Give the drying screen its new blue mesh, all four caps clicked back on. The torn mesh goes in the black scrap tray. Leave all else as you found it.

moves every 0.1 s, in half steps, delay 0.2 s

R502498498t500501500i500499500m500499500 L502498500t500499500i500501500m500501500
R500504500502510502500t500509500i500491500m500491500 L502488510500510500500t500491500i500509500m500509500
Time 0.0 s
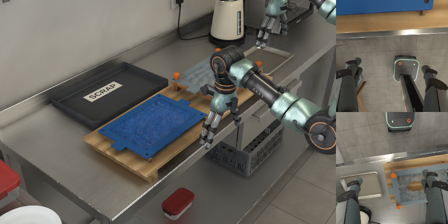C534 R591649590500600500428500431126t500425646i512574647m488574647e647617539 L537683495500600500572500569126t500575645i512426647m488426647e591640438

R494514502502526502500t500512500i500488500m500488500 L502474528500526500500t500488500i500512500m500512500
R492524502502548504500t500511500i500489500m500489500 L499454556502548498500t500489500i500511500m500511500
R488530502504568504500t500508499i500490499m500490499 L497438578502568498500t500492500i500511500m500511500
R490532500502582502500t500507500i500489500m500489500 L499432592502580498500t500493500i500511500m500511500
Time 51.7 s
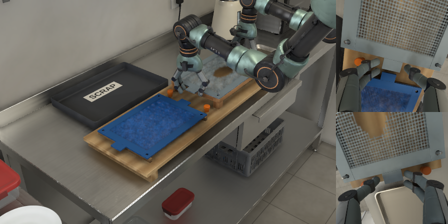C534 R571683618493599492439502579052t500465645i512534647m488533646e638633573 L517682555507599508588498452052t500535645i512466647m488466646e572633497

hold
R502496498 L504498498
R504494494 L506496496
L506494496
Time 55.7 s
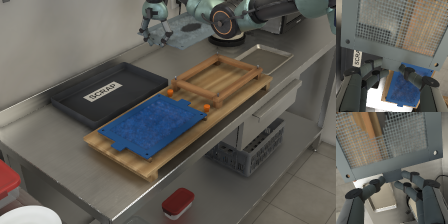C534 R536646635494600497440499580026t500477645i512528647m488512643e601603590 L482646573501600505587501452026t500523645i512472647m488487644e535603513

B536556498
B536557497
B535555497
B532551497
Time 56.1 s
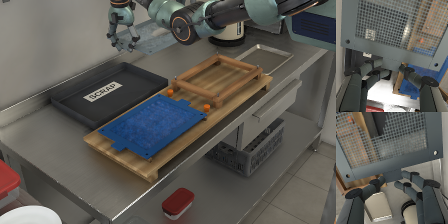C534 R509646628495600497440499580026t500477645i512528647m488512643e576603582 L455646566502600506587501451026t500523645i512472647m488487644e509603506

R506496498 B529546498
B523537499
B517527499
B511518499
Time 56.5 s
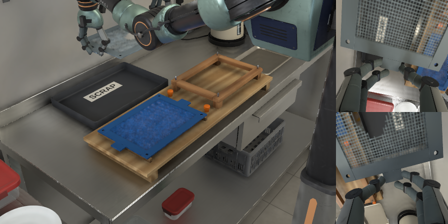C534 R487646621495600498441499581026t500477645i512528647m488512643e555603576 L433647560502600506587501450026t500523645i512472647m488487644e488603500

Ri500481495
hold
hold
hold
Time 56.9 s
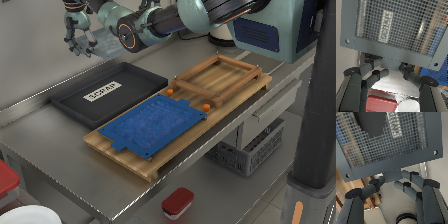C534 R484646620495600497441499581026t500477645i512528647m488512643e550604574 L429646559502600506587501450026t500523645i512472647m488487644e483604499

hold
hold
hold
hold
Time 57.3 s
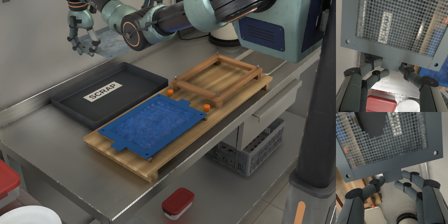C534 R484646621495600497441499581026t500477645i512528647m488512643e550603574 L429646559502600506587501450026t500523645i512472647m488487644e483603499

hold
hold
R504500498 L504500498
R502510498e498504504 L502510498e496504502
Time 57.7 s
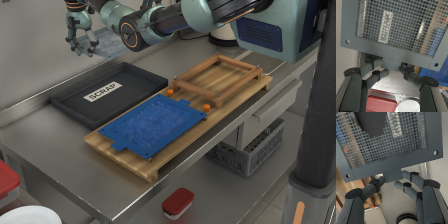C534 R484646621494600497441499581026t500477645i512528647m488512643e550603574 L429646559502600506587501450026t500523645i512472647m488487644e483603499

R502522498e498518504 L500522496e496518502
R502536498e498530504 L502536496e496530502
R502544498e498534502 L502544498e496534502
R504548498e498538502 L504548498e496538502
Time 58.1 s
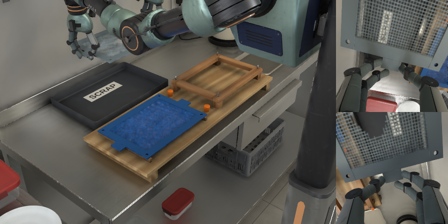C534 R484651621494600497441499581026t500477645i512528647m488512643e550608574 L429651559502600506587501450026t500523645i512472647m488487644e483608499

R504546498e498538502 L504546498e496538502
R504542498e498536504 L502542498e496536502
R502538498e498536504 L502538496e496536502
R502540498e498536504 L502538496e496536502
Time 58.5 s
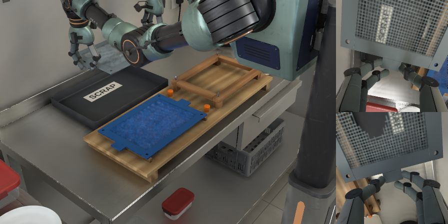C534 R484661621495600497441499581026t500477645i512528647m488512643e550617574 L429662559502600506587501450026t500523645i512472647m488487644e483617499

R502540496e498536504 L502540496e496538502
R504538498e498536504 L502538498e496534502
R504538498e498536504 L502538498e496534502
R504538498e498536504 L504538498e496536502
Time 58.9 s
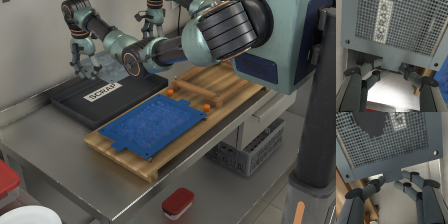C534 R484670621495600497441499581026t500477645i512528647m488512643e550626574 L429670559502600506587501450026t500523645i512472647m488487644e483626499

R502542498e498538504 L502542496e496538502
R502540498e498538504 L502542496e496538502
R502540498e498536504 L502540498e496536502
R504540498e498536504 L502540498e496536502
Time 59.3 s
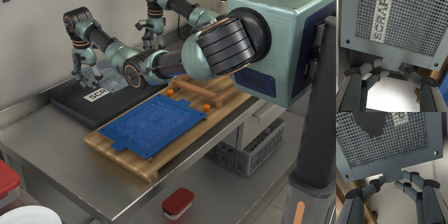C534 R484679621494600497441499581026t500477645i512528647m488512643e550635574 L429680559502600506587501450026t500523645i512472647m488487644e483635499

R504538498e498536504 L502536498e496536502
R504526498e496534504 L502526498e496534504
R502514498 L502514498
R502502498
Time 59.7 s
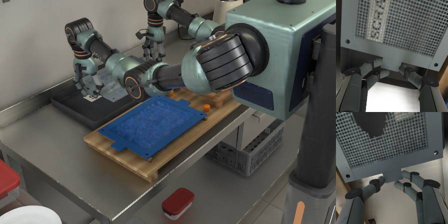C534 R484687621495600497441499581026t500477645i512528647m488512643e550644574 L429687559502600506587501450026t500523645i512472647m488487644e483643499

hold
L504498496
hold
hold
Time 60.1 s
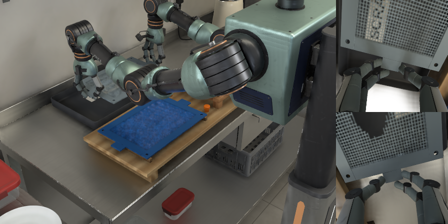C534 R484687621494600497441499581026t500477645i512528647m488512643e550645574 L429688559502600506587501450026t500523645i512472647m488487644e482644499

R486502492500498500500 L488504490
R470506486 L476510482500498500500
R462508482500498500500 L468516476500496500500
R464508484500498500500 L470522478
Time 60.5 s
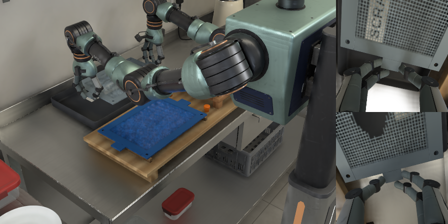C534 R481688620495600497441499580026t500477645i512528647m488512643e548642574 L427689558502600505587501451026t500523645i512472647m488487644e481644498

R478504490500498500500 L482530486
R496502496 L496536494
L504536498
R506500498 L504530498
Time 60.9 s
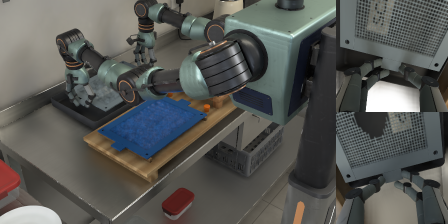C534 R475690618495600497440500580026t500477645i512528647m488512643e545636574 L422695555502600505588501452026t500523645i512472647m488487644e478643496

Ri500480494 L502518496
hold
hold
hold
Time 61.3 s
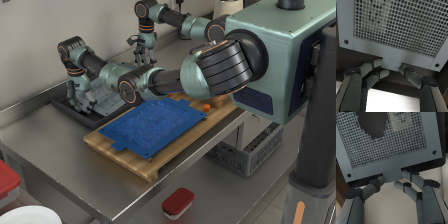C534 R475690618495600497440500580026t500477645i512528647m488512643e545636574 L422700555502600506588501452026t500523645i512472647m488487644e479643496

Lt500491497i500515496
L502496496t500497499i500505499
Lt500501500i500499500m500499500
Lt500502500i500498500m500498500
Lt500503500i500497500m500496500
Lt500504500i500496500m500495500
Lt500509500i500492500m500484502
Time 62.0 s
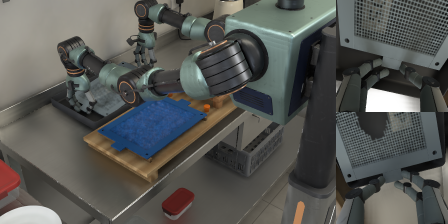C534 R476690618495600497440499580026t500477645i512528647m488512643e545636574 L422700555502600505588501452030t500525645i512470647m488486644e478644496

L504494498t500508500i500495499m500484502
L506482496t500506500i500499499m500486502
R502498494 L510468494
R494498484 L512456490i500501500m500496501
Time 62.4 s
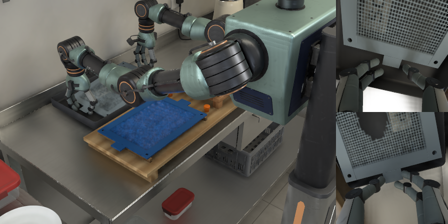C534 R476690618495600497440500580026t500477645i512528647m488512643e545636574 L422699555502600505588501452049t500534645i512465647m488470646e479644496

R484498474 L512448490t500501500
R480502470 L510452490
R484510474 L508462492
R492524484 L506480496
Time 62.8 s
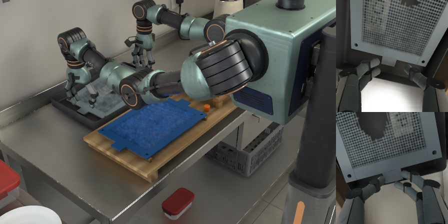C534 R472691614495600497440500580026t500477645i512528647m488512643e543635572 L424689553502600506588501452052t500535645i512466646m488467647e480646495

R498532492
R504534498
R506528498
R506516498
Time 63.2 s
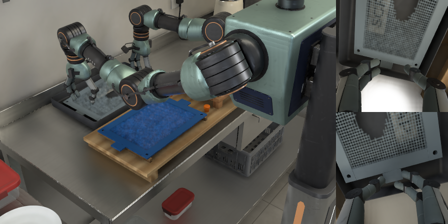C534 R471697612495600497440500580026t500477645i512528647m488512643e542632572 L424687553502600505588501452052t500535645i512466646m488466647e480646496

hold
hold
R506498496
Rt500509498i500485496
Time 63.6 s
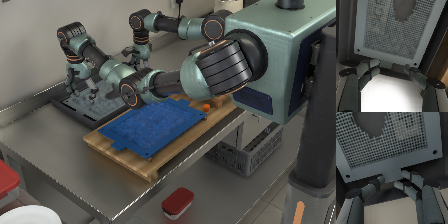C534 R471700612495600497440500580026t500477645i512528647m488512643e542632573 L424687553502600505588501452052t500535645i512466646m488466647e480646496

R506496496t500503499i500495499
Rt500499500i500501500m500501500
Rt500498500i500502500m500502500
Rt500497500i500503500m500504500
Rt500496500i500504500m500505501
R506496496t500490500i500508500m500517502
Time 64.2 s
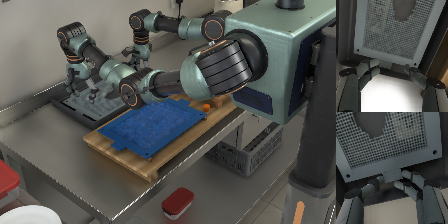C534 R471700612495600497440500580030t500475645i512530647m488513643e542632573 L424687553502600505588501452052t500535645i512466646m488466647e480645496

Ri500505499m500517502
R506492496i500501500m500514502
R506474496m500508501
R506454496i500498500
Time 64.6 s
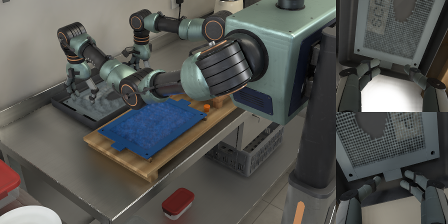C534 R471700612495600497440499580050t500466645i512536647m488530646e542632572 L424687553502600505588501452052t500535645i512466646m488466647e480645496

R504444498
R506448498
R506466498m500501500
hold
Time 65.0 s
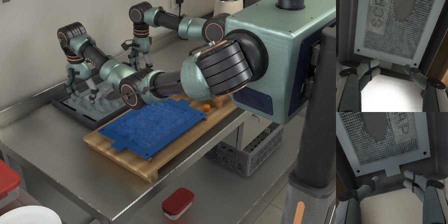C534 R471690612495600497440499580051t500465645i512534647m488533646e542634572 L424687553502600505588501452052t500535645i512466646m488466647e480645496

hold
hold
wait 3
R506496496
hold
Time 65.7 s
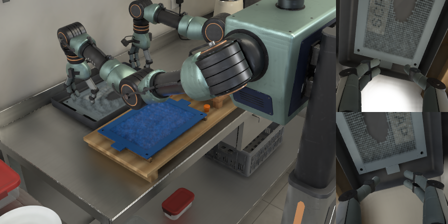C534 R471689612495600497440499580052t500465645i512534647m488534646e542634572 L424687553502600505588501452052t500535645i512466646m488466647e480645496

hold
hold
L504496498
R504490498 L504490498
R504478498e498474504 L502478498e496474502
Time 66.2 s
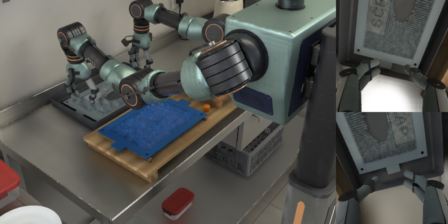C534 R471689612495600497440500580052t500465645i512534647m488534646e542634571 L424687553502600505588501452052t500535645i512466646m488466647e480646496

R504464498e498456504 L502464498e496456502
R504452498e498444504 L502450498e496446502
R506444496e498446504 L504444496e496446502
R504444498e498446504 L504444498e496446504
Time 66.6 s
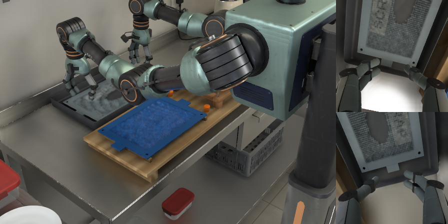C534 R471682612495600497440499580052t500465645i512534647m488534646e542628571 L424681553502600505588501452052t500535645i512466646m488466647e480639496

R504450498e498446504 L502450498e496448502
R504454498e498448504 L502454498e496448502
R504454498e498448504 L502454498e496448502
R504454496e498448504 L504454498e496450502
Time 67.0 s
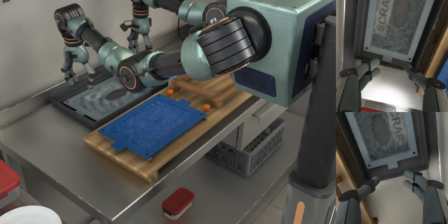C534 R471671612495600497440499580052t500465645i512534647m488534646e542619571 L424670553502600505588501452052t500535645i512466646m488466647e479630496

R504454496e498448504 L504454498e496448502
R506454496e498448504 L504456498e496448502
R506454498e498446504 L504454498e496448502
R504452498e498444504 L502452498e496446502
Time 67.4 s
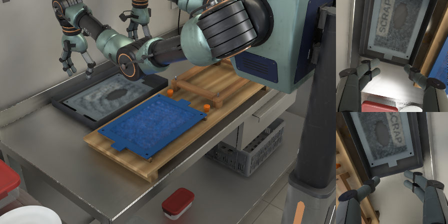C534 R471662612495600497440499580052t500465645i512534647m488534646e542610571 L424661553502600505588501452052t500535645i512466646m488466647e480621496

R504454498e498444504 L502454498e496446502
R504462498e498446504 L502464498e496450502
R504474498e498458504 L504474498e498462502
hold
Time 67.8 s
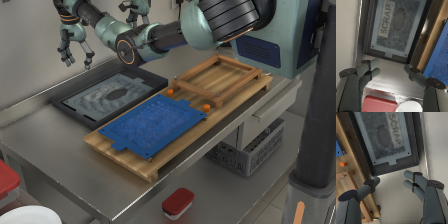C534 R471654612495600497440499580052t500465645i512534647m488534646e542600571 L424652553502600506588501452052t500535645i512466646m488466647e480611496

hold
hold
hold
hold
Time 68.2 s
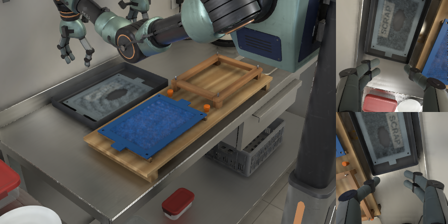C534 R471653612495600497440500580052t500465645i512534647m488534646e542598571 L424651553502600505588501452052t500535645i512466646m488466647e480610495

B499501500
B493507501
B482517502
B470527503
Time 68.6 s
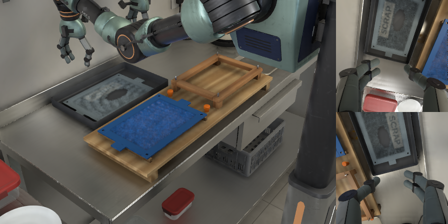C534 R471653612495600497440500580052t500465645i512534647m488534646e542599570 L424651553502600505588501452052t500535645i512466646m488466647e480610494

B461535504
B456540505
B454543505
B457540504
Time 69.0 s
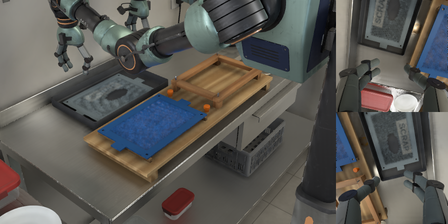C534 R472653590495600497439499579052t500465645i512534647m488534646e543599549 L426651531502600505588501453052t500535645i512466646m488466647e482611473

B462535503
B470528503
B481518502
hold
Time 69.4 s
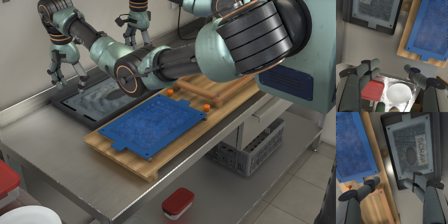C534 R473652566495600497438499578052t500465645i512534647m488534646e545598528 L427651506502600506589501454052t500535645i512466646m488466647e484609451

hold
hold
hold
hold
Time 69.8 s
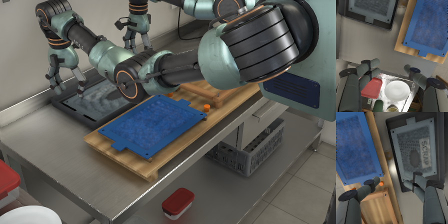C534 R473653564495600497438499578052t500465645i512534647m488534646e545598525 L427651504502600505589501454052t500535645i512466646m488466647e484609448

hold
R524508486500500502500t500496500i500504500m500504500 L518510484502500498500t500504500i500496500m500495500
R546526486496500502500t500495500i500505500m500505500 L532528482504500496500t500505500i500495500
R572548487492502504500 L550550480504502494500i500496500m500495500
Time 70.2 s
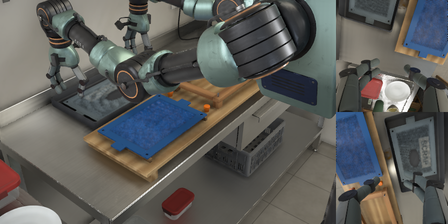C534 R474653563494600497438499578053t500465645i512534647m488534646e546601524 L428652503502600506589501454053t500536645i512465646m488466647e485611447

R584556485492502506500 L560558477506502494500
R590562481492502506500 L566564473506502492500
R588560477492500504500 L564562469508502492500
R588560473490500504500 L564564467508502492500
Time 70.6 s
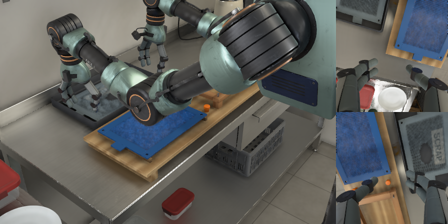C534 R489664560491599492439501579061t500461645i512538647m488538646e558622519 L439664499507599510588499453061t500540645i512462646m488461647e493625441

R584558473492500504500 L562562465506502492500
R574552469494500504500 L560556463
R564546465 L556548461502500496500
R552536465498502500500 L548536462
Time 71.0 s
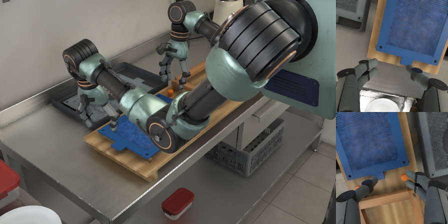C534 R506676554488598486439503579061t500460645i512539647m488538646e574636513 L452676492512598514587496452061t500540645i512462646m488461647e504636432

R538526470 L536526468
R520514480 L520514480
hold
R500498500 L500500500
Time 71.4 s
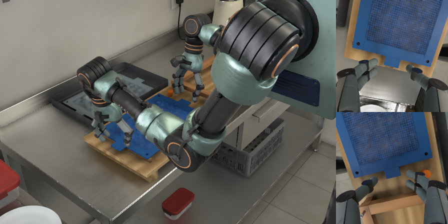C534 R514683548487598486439504579061t500460645i512539647m488538646e581642507 L460683486512598515588496452061t500540645i512462646m488461647e512642426

hold
hold
hold
L504496498
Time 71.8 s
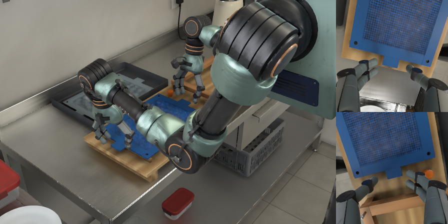C534 R514683549488598485439504579061t500460645i512539647m488538646e581642507 L460683486513598514588496452061t500540645i512461646m488461647e511642426

R500498500
hold
hold
hold
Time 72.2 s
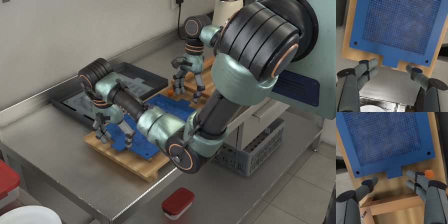C534 R514683549487598486439504579061t500460645i512539647m488538646e581642507 L460683486513598514588496452061t500540645i512461646m488461647e512642426

hold
R502514498500498500500t500508500i500492500m500492500 L500512498t500492500i500508500m500508500
R500528498t500512500i500488500m500488500 L498528498t500488500i500512500m500512500
R500532498t500512500i500488500m500488500 L500530498t500488500i500512500m500512500
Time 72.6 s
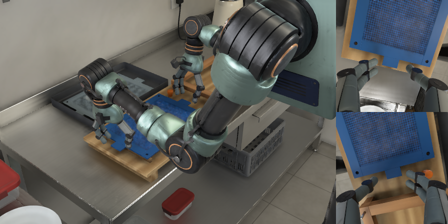C534 R514684549488598485439504579059t500462645i512538647m488537646e581642507 L460684486513598514588496452059t500538645i512462646m488462647e512642426

R500522500t500512500i500488500m500488500 L500522498t500488500i500512500m500512500
R500512500t500501500i500499500m500501500 L502510498t500499500i500501500m500501500
R502502498t500503499i500498499m500500499 L502504498t500496499i500503499m500502499
Rt500508496i500494497m500497498 Lt500491497i500507498m500505498
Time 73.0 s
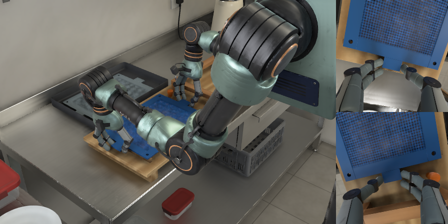C534 R513689549488598485439504579035t500473646i512526647m488524646e582642507 L459689486513598514588496452035t500527646i512474647m488475647e512642425

Rt500513496i500490497m500491498 Lt500487495i500511497m500509497
Lt500488496
Rt500512497i500486497m500492499 Lt500487496i500514496m500507498
Rt500512497i500484496
